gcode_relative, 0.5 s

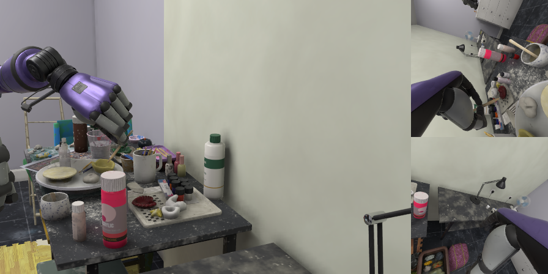R 662 24 269, 0 0 -100, 100 0 0, 168, tips 26 -18 216, 37 182 218, 7 183 219, -22 184 213, -49 181 180. L 623 648 170, 48 42 -77, -79 59 -16, 0, tips 29 -69 195, 31 -96 198, 12 -78 113, -18 -74 101, -38 -72 91. Camera 1278 -495 551, -31 91 -27, 94 33 3

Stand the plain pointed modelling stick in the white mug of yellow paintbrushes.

T2 G91 G1 X-4.4 Y50.2 Z17.8 A15.3 B-10.2 C-9.1 S0.0
